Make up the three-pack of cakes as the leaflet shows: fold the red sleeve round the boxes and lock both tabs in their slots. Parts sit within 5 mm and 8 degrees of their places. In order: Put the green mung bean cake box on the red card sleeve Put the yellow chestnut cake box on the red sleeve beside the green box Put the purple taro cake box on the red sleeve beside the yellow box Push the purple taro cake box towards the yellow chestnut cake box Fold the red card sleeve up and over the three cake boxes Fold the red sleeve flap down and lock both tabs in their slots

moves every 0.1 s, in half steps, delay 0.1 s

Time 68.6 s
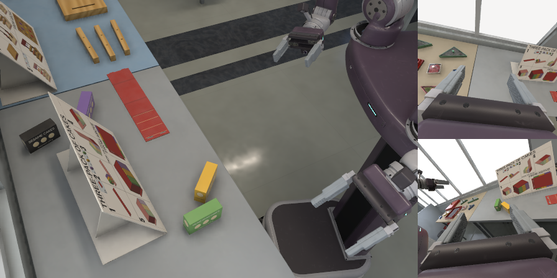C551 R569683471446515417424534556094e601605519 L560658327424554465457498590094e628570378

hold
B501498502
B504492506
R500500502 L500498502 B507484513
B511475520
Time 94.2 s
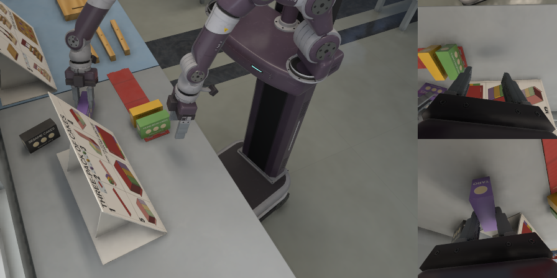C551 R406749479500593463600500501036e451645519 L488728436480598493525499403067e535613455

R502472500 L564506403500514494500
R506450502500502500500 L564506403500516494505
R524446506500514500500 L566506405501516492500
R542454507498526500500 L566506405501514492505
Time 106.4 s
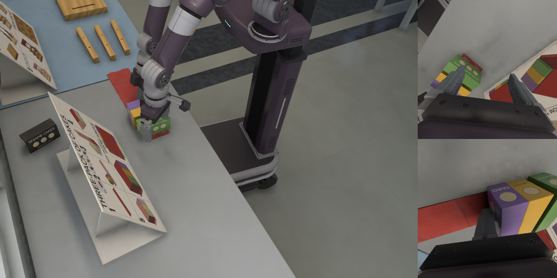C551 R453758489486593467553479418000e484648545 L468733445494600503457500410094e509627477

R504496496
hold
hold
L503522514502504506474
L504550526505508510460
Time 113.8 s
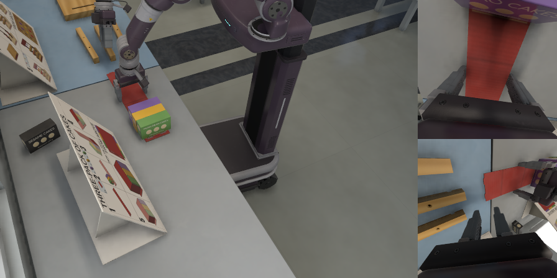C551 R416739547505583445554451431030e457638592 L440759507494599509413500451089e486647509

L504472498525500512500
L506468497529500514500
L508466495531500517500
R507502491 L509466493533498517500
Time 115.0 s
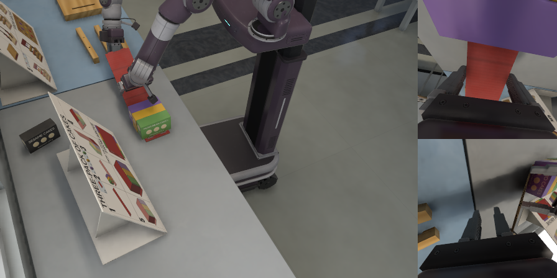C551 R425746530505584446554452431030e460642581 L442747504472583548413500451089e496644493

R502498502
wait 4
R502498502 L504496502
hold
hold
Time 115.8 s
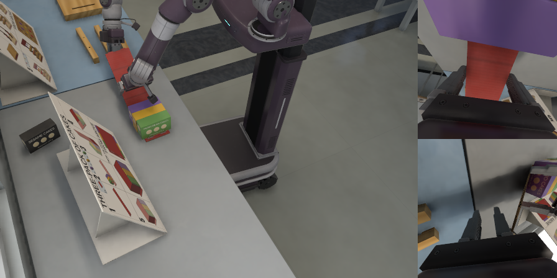C551 R425746530505584445554452431030e461642581 L442747504472583548413500451089e496644493

hold
L502498502500498500514
hold
hold
hold
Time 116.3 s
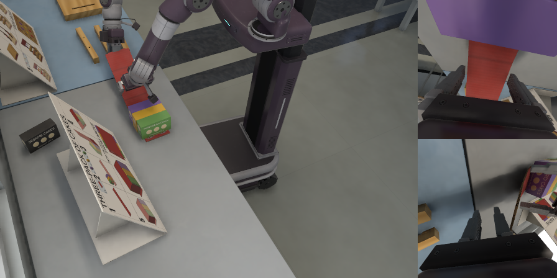C551 R425746531505584445554452431030e461642581 L442747505472583548413500450094e496643494

L506488495
L514466481
R506486495500498500510 L525448462498496498486
R514464481 L537442443495490494500
R521444468500500500518 L546448426491482491464
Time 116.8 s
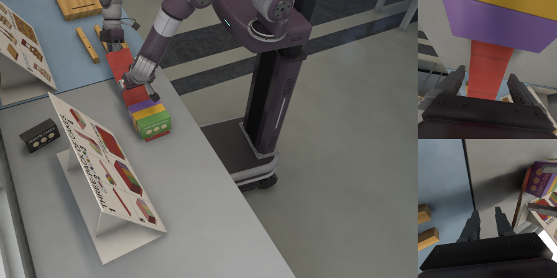C551 R426744530506584445554451431040e462640580 L445739499472584546415500448081e501635491

R528432454 L551464414487476487500
R531432444500500500518 L554476410487472485482
R533438439 L551484412487472485500
R538448433502500502508 L549488414485474487484
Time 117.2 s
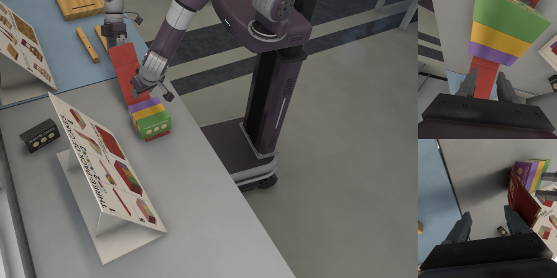C551 R431731519505584446554452431076e469630575 L456732481472590534425502434040e509627485

R542460429504502502500 L549492416487478487500
R544470429506502504500 L549494418487478489486
R544480431508502505500 L549496418487478489500
R541490437508502505500 L546496424489482489496
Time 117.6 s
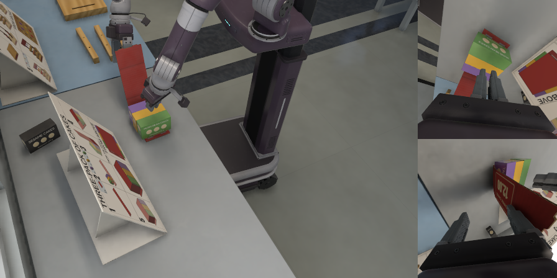C551 R439724506503586448554455429084e475626569 L465731465474594523436502423010e513624481

R537498441506502504500 L542498431491486491500
R535504445508502505504 L535498441493490493495
R535508445508502505500 L530498450496494496500
R534516447508502505500 L525498460498496498500
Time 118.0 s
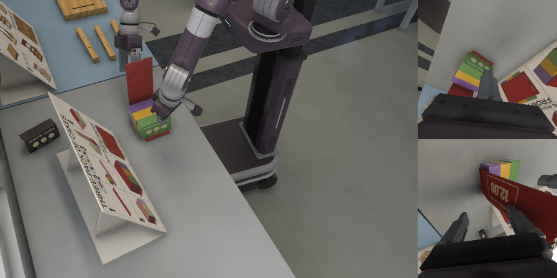C551 R447724493499589454555462425088e481626559 L473731449477596515445500416000e518624476

R534524449508504505497 L523500466
R532534456508504505500 L521500468
R525546466508502505500 L521500470
R518554477506502504500 L516498479
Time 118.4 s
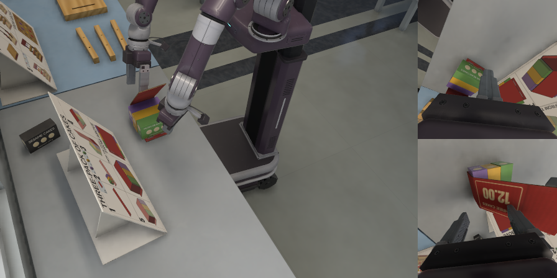C551 R454730481494592461554470421085e486635549 L478731440478596514446500416000e521627471

R511558489504502504500 L507498491
R506552497502500502486 L495500510
R508538497 L486506529
R508522497 L481516541
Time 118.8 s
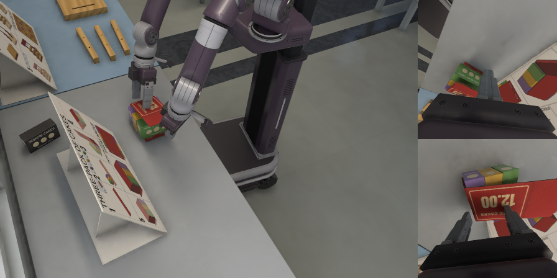C551 R456742477492593464554474420071e487644545 L479732439478597514447500415000e520627471

R504510500 L481526541
L486536529
L495546516
L497550508
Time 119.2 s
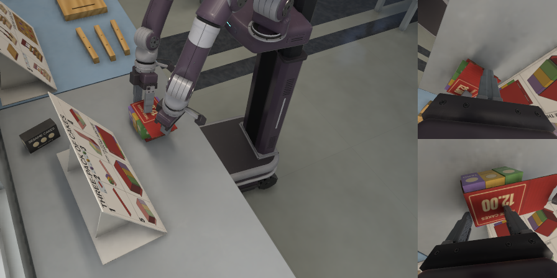C551 R457744477492593464554474420071e487645544 L475739446478597514447500415000e516631472

L500550506
L500546506
L502542506
L500540506
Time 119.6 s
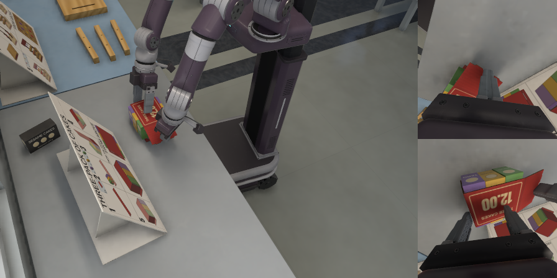C551 R456744477492593464554474420071e487645544 L475748446478597514447500415000e515637470

L500540506
R502496502 L497532510
R502494502 L492520519
R502492502 L488508525
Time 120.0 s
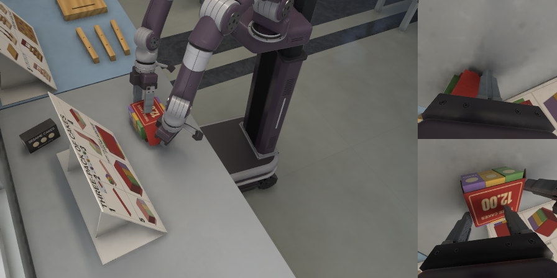C551 R457744477492593464554474420071e487645544 L474757447478597514447501415000e513644469

R502490502 L488500529
L490496523
R502494500
hold
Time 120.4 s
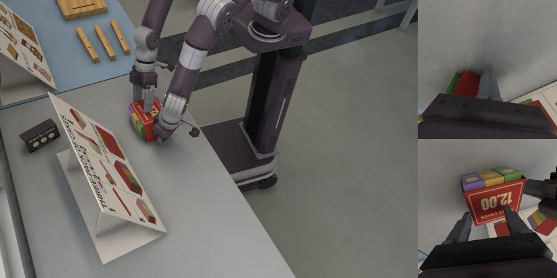C551 R457743477492593464554474420071e487644544 L471758452478597514447500415000e511644472

hold
hold
hold
hold
L500498504
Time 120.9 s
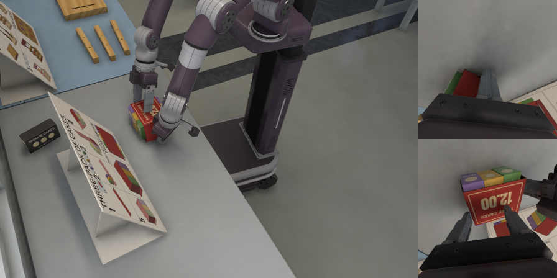C551 R457743477492593464554474420071e487644544 L471758452478597514447500415000e511644472

hold
hold
hold
R500498506 L497496508500498500500
R499500508 L493496511500494500500
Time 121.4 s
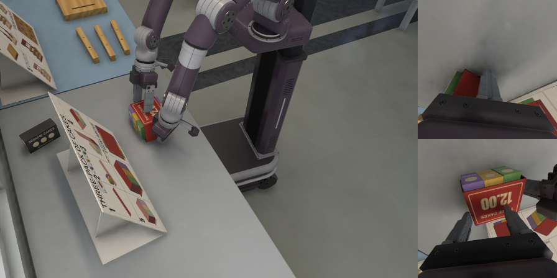C551 R457743477492593464554474420071e487644544 L471758453478597514447500415000e510644472

R500502506 L493498513
R500506504 L495498514
R500508502 L497498510
R502510502
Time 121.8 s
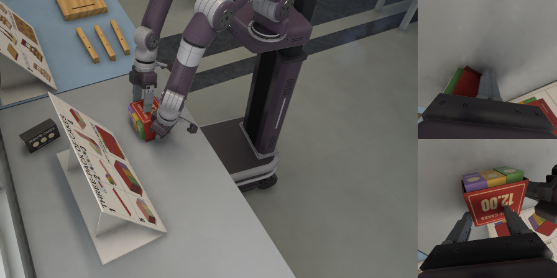C551 R456744477492593464554474420071e487645544 L470758455478597513449500414000e509644474

R502510502
R502510502
hold
R502504504
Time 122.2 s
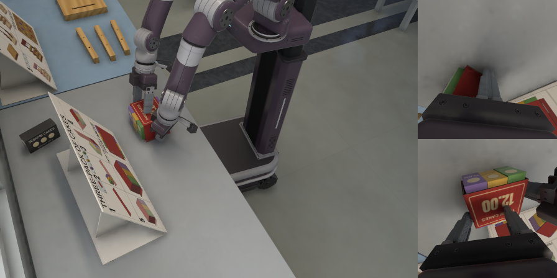C551 R456745477492593464554473420071e487646544 L470758455478597513449500414000e509644474

hold
hold
L500498506
L497498508
L495498510
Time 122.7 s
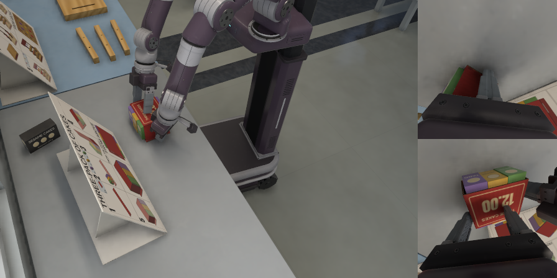C551 R456745477492593463554473420071e487646544 L469758455478597513449500414000e509644474

L495498512
L495498512
hold
L498498506
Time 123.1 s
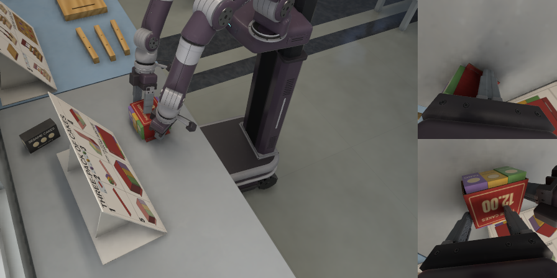C551 R456745477492593463554473420071e487646544 L469758457478597513449500414000e509644475

R502504502
R502506502 L502496502
R502508502 L502496498
R502510504 L504496494
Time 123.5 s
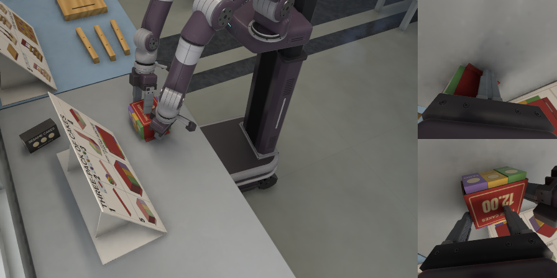C551 R456746477492593463554473420071e486646544 L469758457478597513449500414000e508644475

R502510504 L507498493
hold
hold
L500498500
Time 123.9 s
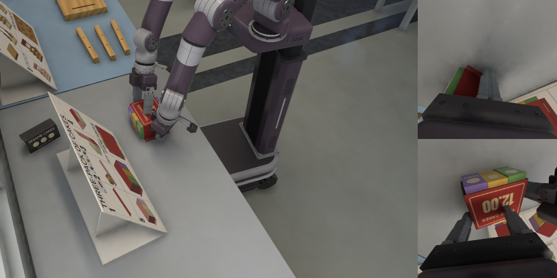C551 R456746477493592463554472421071e486647544 L469758455478597514449500414000e509644474

hold
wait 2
R499492508 L511494485
R497474516502500502506 L523486470498500500531
R498452528 L535466465
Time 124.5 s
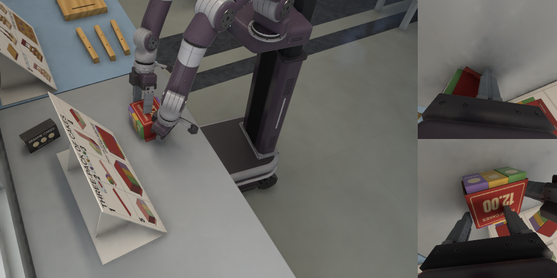C551 R456744478492593463554473420072e486644545 L471757452478597513449500414000e511643472

R498438544502500500516 L545446470500500500540
R499438560 L548432476500500500540
R499442564500500500506 L546428482500500500540
R501454556 L537438487500500500524
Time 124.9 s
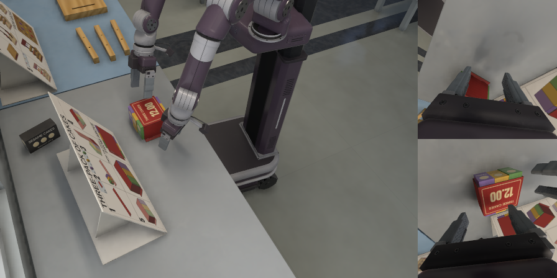C551 R455733487492593463554473420094e487633550 L480746446477597513449499414081e517636471

R500468544 L529452490
R500482524 L516474495
L506490498
hold
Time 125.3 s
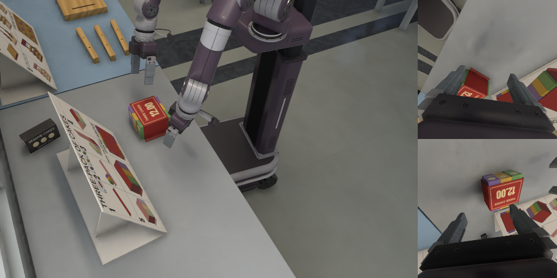C551 R455727494492593463554473421094e487624556 L485738444477597513449499414094e523628471

hold
R502498504
hold
R502498506
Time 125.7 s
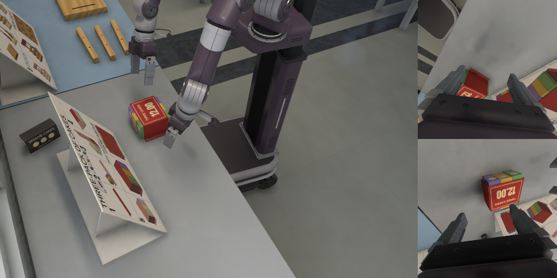C551 R455727494492593463554473420094e487624556 L485738444478597513449500414094e523628471

hold
hold
hold
hold
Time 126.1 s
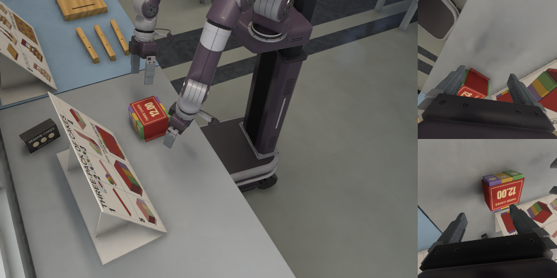C551 R455727494492593463554473420094e487624556 L485738444478597513449500414094e523628471

hold
hold
hold
hold
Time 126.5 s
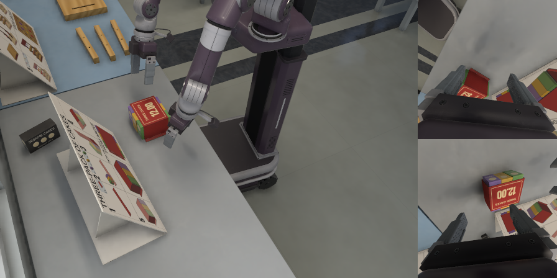C551 R455727494492593463554473420094e487624556 L485738444478597513449500414094e523628471

hold
hold
hold
hold
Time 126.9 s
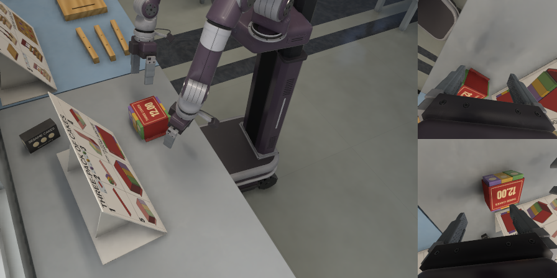C551 R455727494492593463554473420094e487624556 L485738444478597513449500414094e523628471

done
